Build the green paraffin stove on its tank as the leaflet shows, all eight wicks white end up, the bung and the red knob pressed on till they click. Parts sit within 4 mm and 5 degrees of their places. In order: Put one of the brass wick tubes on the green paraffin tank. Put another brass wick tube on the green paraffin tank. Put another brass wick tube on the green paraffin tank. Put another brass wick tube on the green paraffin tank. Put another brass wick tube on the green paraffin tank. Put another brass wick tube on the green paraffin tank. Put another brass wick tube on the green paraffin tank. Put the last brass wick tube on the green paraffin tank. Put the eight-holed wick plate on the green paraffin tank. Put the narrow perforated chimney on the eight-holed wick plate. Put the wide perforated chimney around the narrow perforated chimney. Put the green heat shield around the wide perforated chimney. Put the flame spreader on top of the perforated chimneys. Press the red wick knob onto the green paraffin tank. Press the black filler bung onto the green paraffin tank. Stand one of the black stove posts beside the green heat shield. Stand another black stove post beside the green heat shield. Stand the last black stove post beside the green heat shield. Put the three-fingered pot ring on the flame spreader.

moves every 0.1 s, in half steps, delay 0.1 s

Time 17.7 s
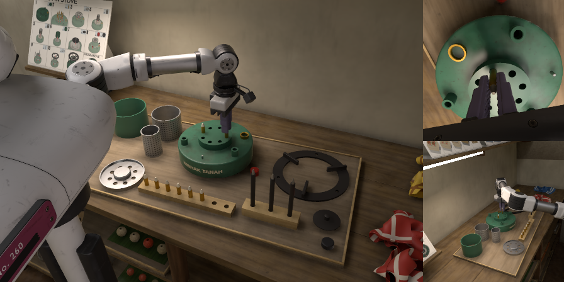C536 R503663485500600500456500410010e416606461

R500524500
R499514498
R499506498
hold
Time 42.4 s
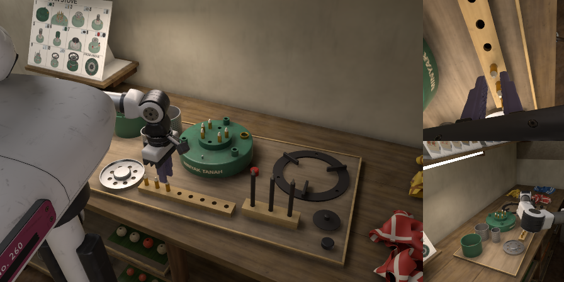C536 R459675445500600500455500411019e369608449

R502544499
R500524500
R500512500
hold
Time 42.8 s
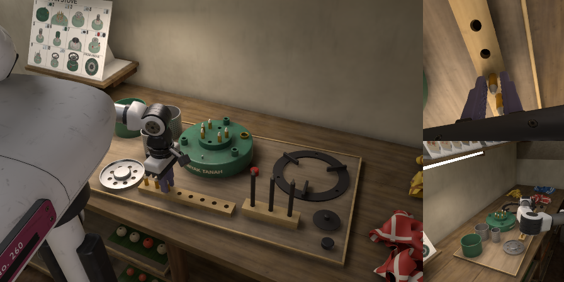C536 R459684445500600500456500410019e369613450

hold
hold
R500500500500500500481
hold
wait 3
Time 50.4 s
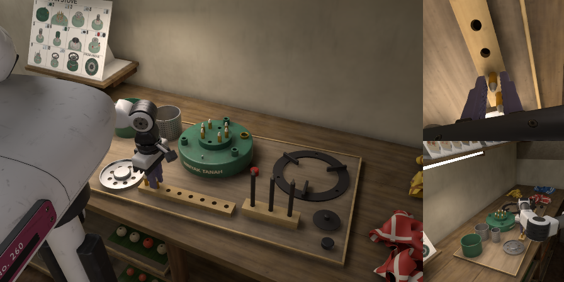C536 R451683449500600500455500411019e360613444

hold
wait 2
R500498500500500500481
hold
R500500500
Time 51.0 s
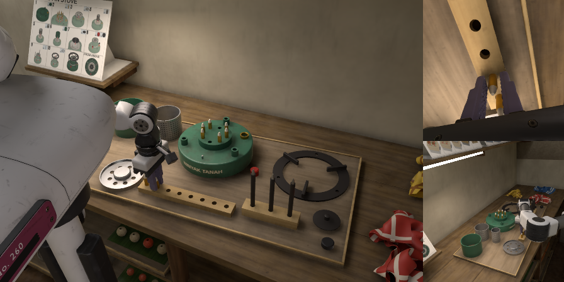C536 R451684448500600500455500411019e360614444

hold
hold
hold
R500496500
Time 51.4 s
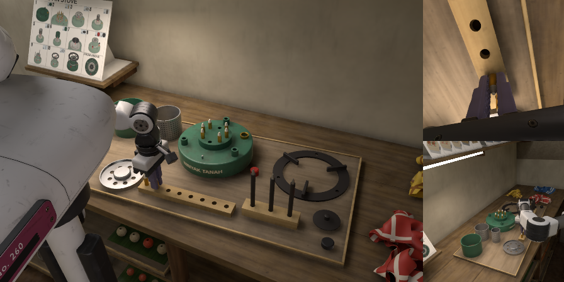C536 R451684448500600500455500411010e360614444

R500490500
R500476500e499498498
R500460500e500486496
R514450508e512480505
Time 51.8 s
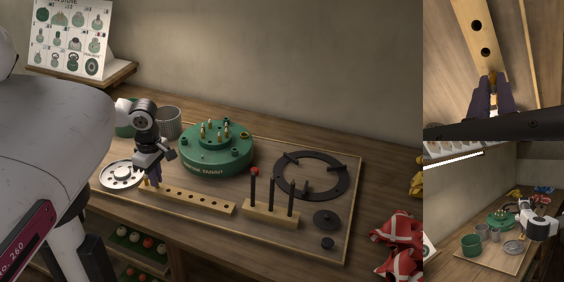C536 R451679448500600500455500411010e360613444

R538448517e537472520
R566452531e567478540
R585458543e590478547
R594462554
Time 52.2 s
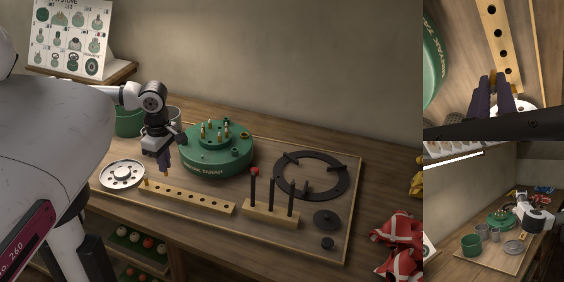C536 R463669454500600500455500411010e372608451

R592464563500500500500
R587464570
R580464578
R575464586503500501500
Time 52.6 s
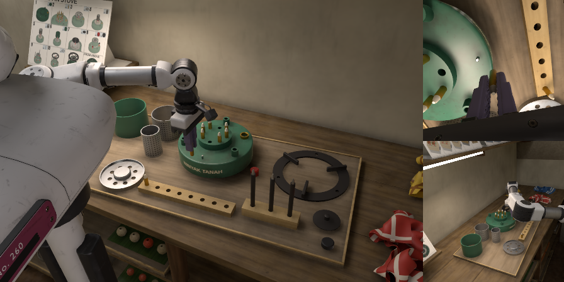C536 R481661468500600499455499411010e391605458

R566464591
R558468596
R549476601
R537494592
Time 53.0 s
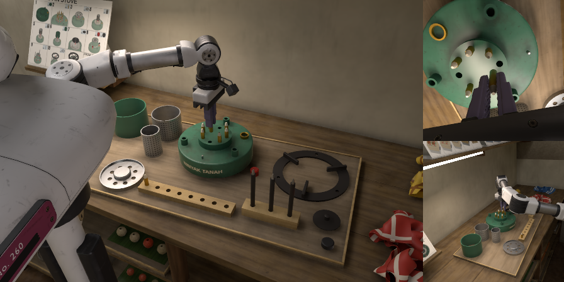C536 R494653487500600499455499411010e408604461

R526516573
R513532546
R505540520
R500534507
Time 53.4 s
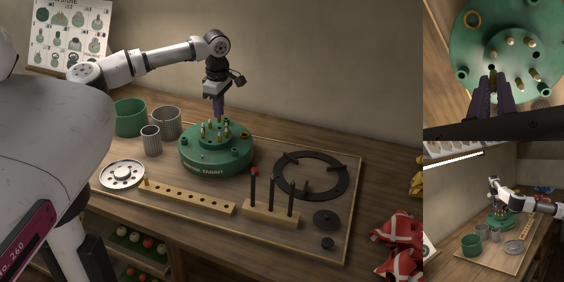C536 R498657498500600500455500411010e415607462

R498518501
R498508501
hold
hold
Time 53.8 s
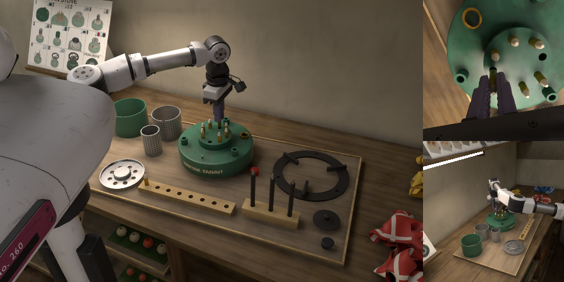C536 R498661498500600500455500411010e415609462

hold
R500502500
R500506500
R500512500
R500514500
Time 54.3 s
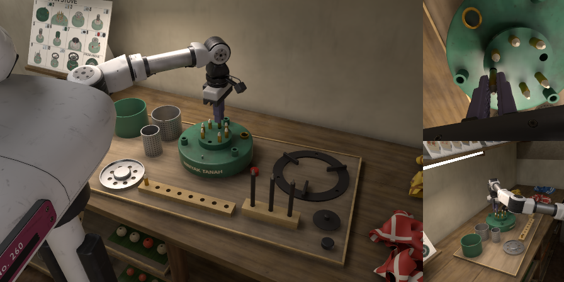C536 R498662498500600500455500411010e415610462

R499522498
R499528498
R500524500
R500514500
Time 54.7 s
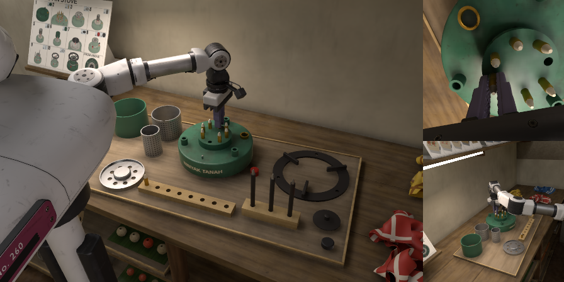C536 R498667498500600500455500411010e414612463

hold
hold
hold
R500500500500500500510
R500500500500500500509
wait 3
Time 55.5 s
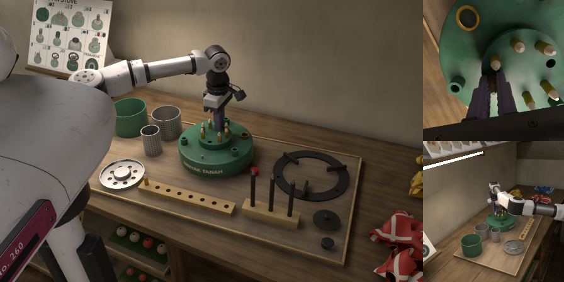C536 R498668498500600500455500411016e414612463

hold
R500494500
R500484500
R501466502
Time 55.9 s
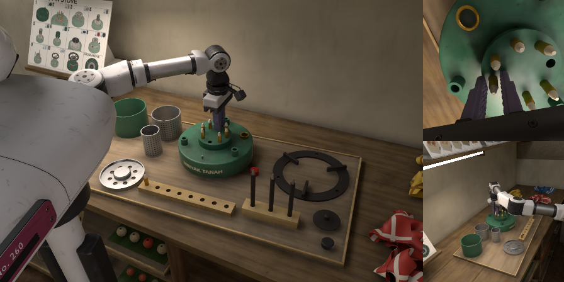C536 R498667498500600500455500411019e414612463

R501450502
R492444493
R474450478
R451466459
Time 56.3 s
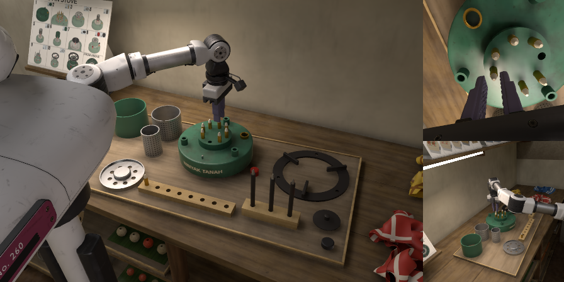C536 R497657497500600500455500411019e412606462

R429486442
R415504429
R410514425
R410520425
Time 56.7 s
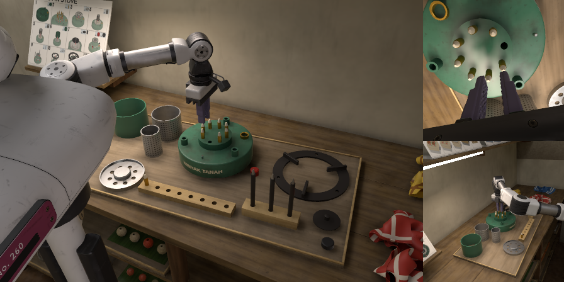C536 R484655487500600501455501411019e398604459

R410522425
R410522425
R410520425497500499500
R410524425
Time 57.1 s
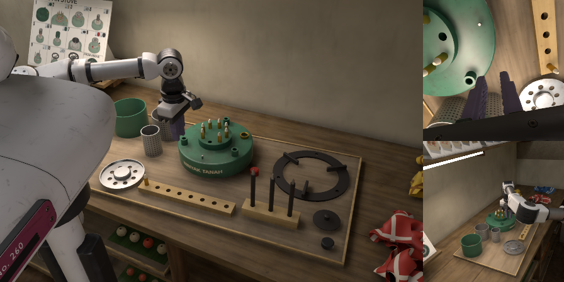C536 R463660469500600501455501411019e372605449

R413528426
R422540434
R439552447
R461564465
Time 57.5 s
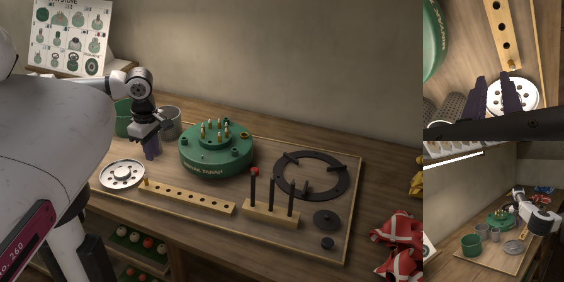C536 R446667455500600501455501411019e355608438

R483570482e480538493
R494564494e496536505
R500552500
R500534500
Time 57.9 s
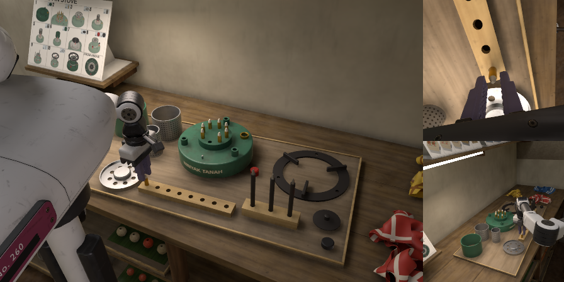C536 R442679452500600500455500411019e353614438

R500518500
hold
hold
hold
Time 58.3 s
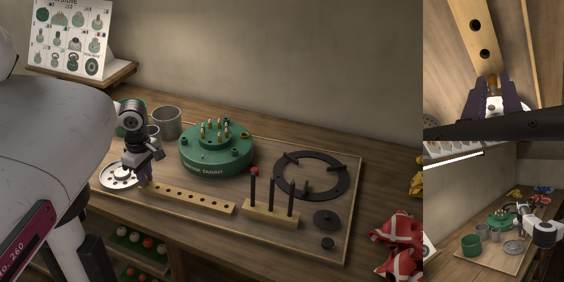C536 R442684452500600500455500411019e353616439

R500500500500500500481
hold
hold
hold
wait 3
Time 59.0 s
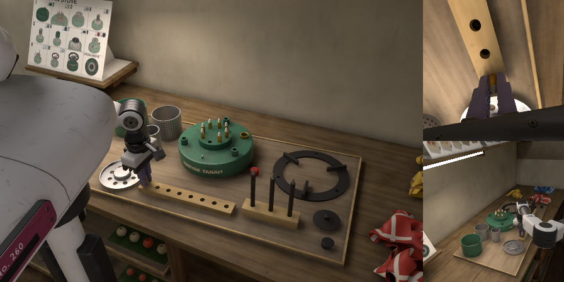C536 R442684452500600500455500411010e353616439

hold
R500496500
R500488500
R500476500
R500460500
R511450507
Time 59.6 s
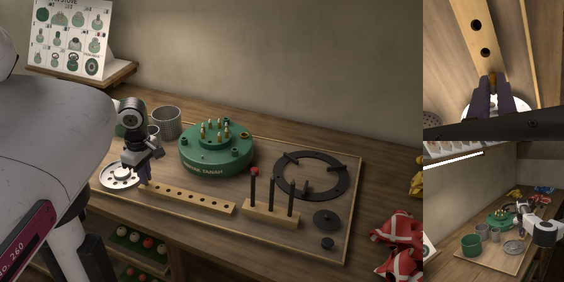C536 R442680452500600500455500411010e353614438

R533448520
R557452534
R576458544
R587460551
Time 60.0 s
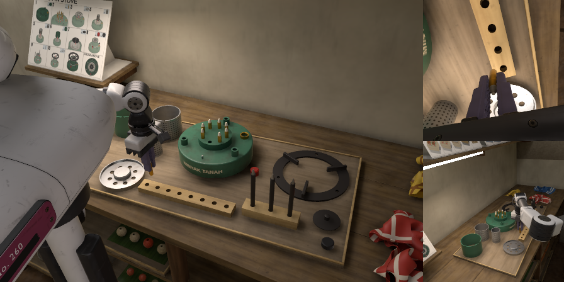C536 R450670457500600500455499411010e363609445

R589462555
R589464555
R590464552
R590466552
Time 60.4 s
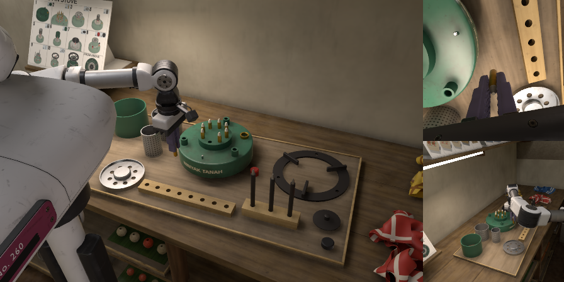C536 R469661468500600499455499411010e382605455

R587470551
R577480545503498501500
R560494537
R539512524502500499500
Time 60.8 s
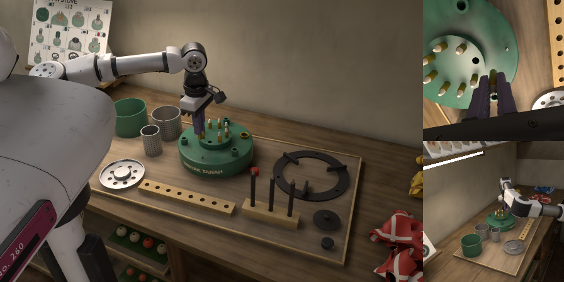C536 R487656477500600500456499410010e400604459

R516530512
R502530503
R499518498
R499506498
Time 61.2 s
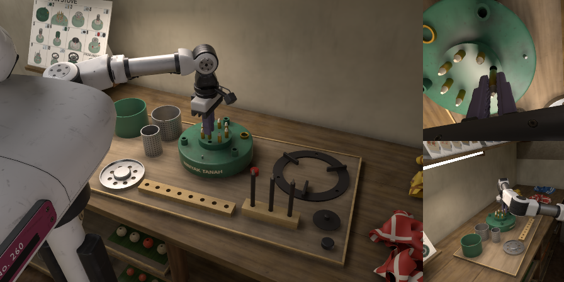C536 R490660480500600500456500410010e401606460

R500502500
hold
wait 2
R500502500
R500506500
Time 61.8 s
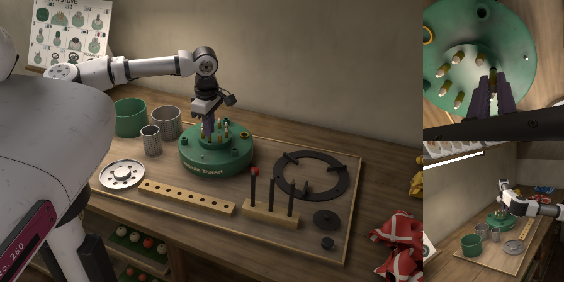C536 R490661480500600500456500410010e401606460

R500512500
R500516500
R500524500
R500528500
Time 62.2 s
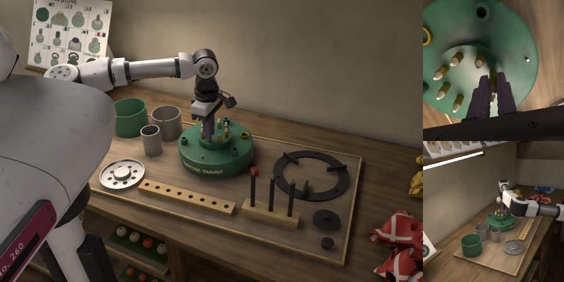C536 R490664480500600500456500410010e401608461

R500524500
R500514500
hold
hold
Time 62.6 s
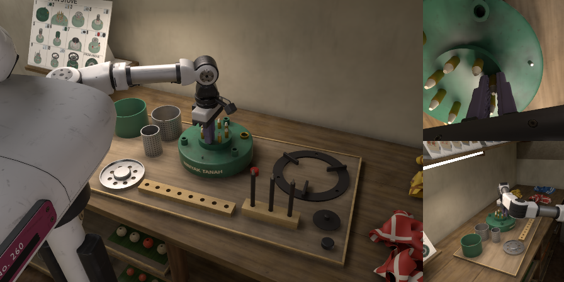C536 R490668480500600500456500410010e401610461

hold
R500500500500500500510
R500500500500500500509
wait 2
R500494500
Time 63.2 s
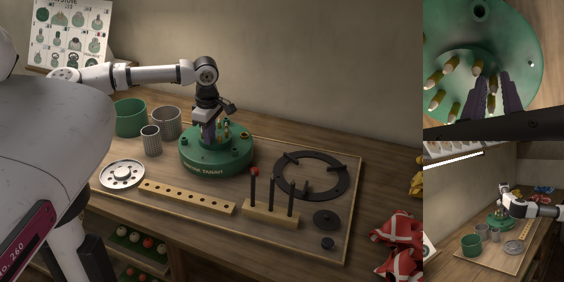C536 R490668480500600500456500410020e401610461

R500482500
R500466500
R501450502
R486450499500498500500
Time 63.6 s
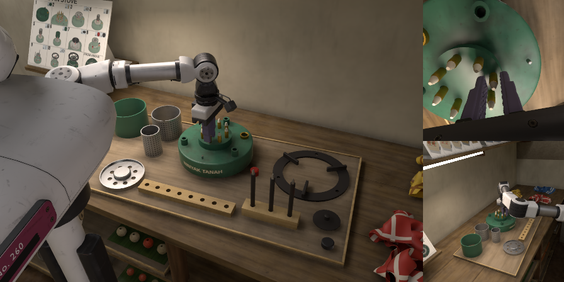C536 R490663480500600500456500410019e401607460

R464464493500496500500
R433484488500490500500
R409498483500484500500
R394508480500480500500
